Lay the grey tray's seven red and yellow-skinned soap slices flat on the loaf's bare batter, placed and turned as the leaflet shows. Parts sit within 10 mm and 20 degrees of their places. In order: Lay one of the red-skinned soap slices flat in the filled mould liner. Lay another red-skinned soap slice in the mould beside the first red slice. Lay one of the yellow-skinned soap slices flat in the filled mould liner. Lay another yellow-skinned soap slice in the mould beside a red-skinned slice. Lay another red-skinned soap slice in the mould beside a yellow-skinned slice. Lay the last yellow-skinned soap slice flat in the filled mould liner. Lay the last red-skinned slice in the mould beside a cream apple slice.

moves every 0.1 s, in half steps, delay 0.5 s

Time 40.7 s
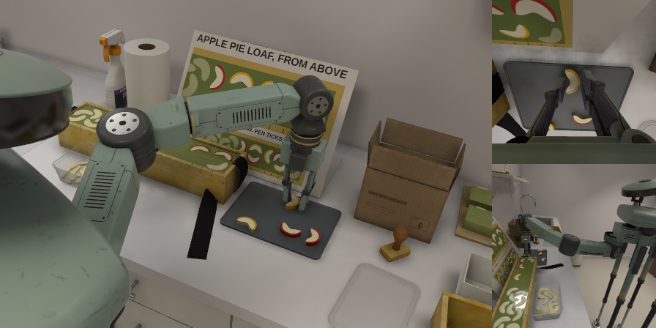C535 R540677471500600500592500462024e455629442

R500472500
R500458500
R500456500
R500466500
R502482500
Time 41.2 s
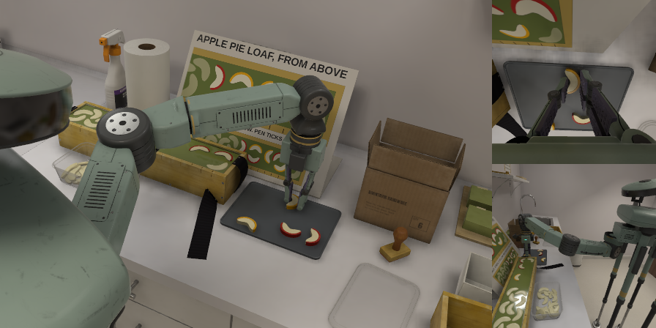C535 R540677471500600500592500462020e455629442

hold
hold
hold
R498486500500502500500
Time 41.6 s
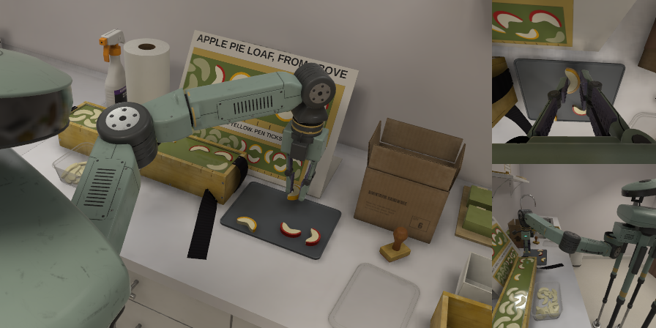C535 R540670471500600500592500462020e456626441

R494472501500506500500
R481452505502518500500
R461444510502534500500
R434444516500552502500
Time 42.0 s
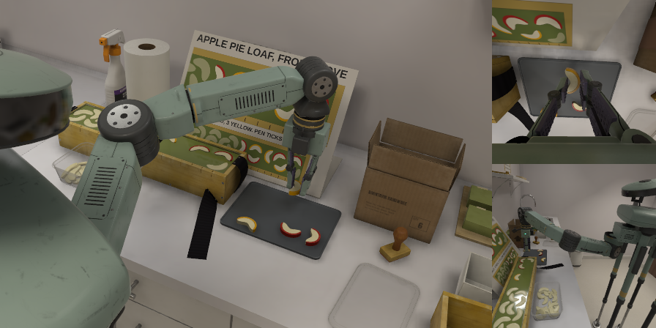C535 R540667471500600500592500462020e457624441

R413456524499566502500
R398472527498574500500
R389484527500578500500e414500492
R387494528500578500500e410496485
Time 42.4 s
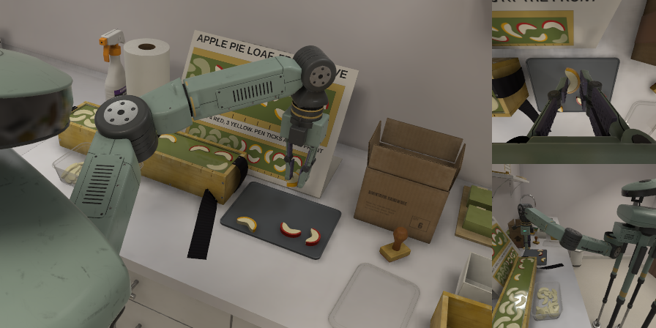C535 R538660471501600501588500453020e456622440

R389498527500576502500
R392504529499574502500e423500480
R398510527499570502500e428498477
R411518524500554500500e437506480
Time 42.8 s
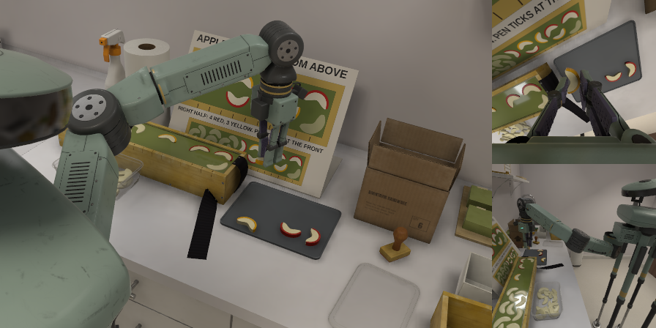C535 R519652476501600501557500418020e444619439

R434524516500532500500e451514485
R463530509
R484528504
R498522500
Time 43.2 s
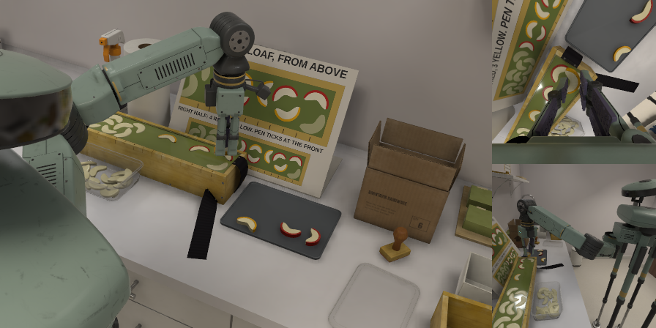C535 R497652482500600500507500400020e426620436

R500514500500500500510
R500506500500500500509
R500502500
hold
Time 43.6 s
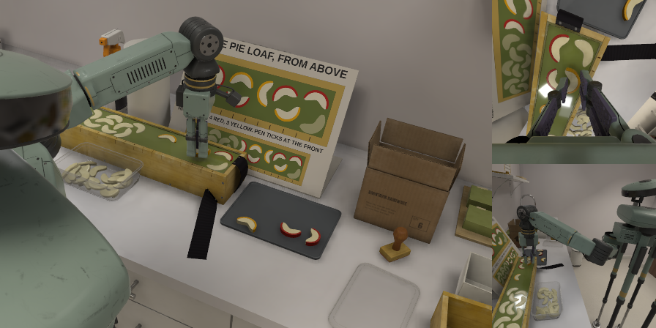C535 R485657484501600500487500401020e415622433

hold
hold
R502486500
R507474496500502500500
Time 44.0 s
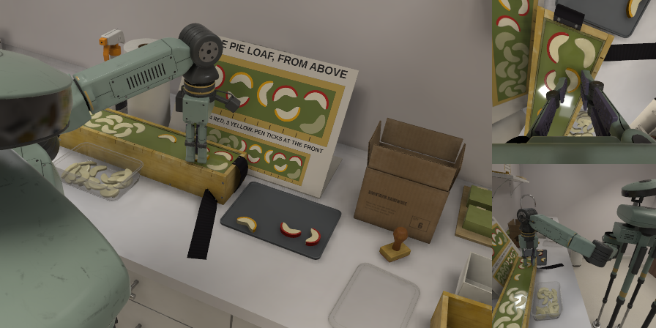C535 R485660485500600500487500401028e414623433

R528468479500504500500
R552472460500508500503
R578478440500518500500
R593486427500526500500
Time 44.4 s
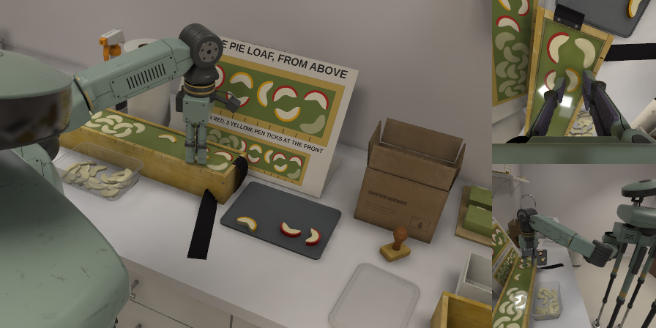C535 R485660485500600500487500401029e414623433

R599494424500528500500
R604498421500530500500
R603506423498528500500
R604516421498530500500
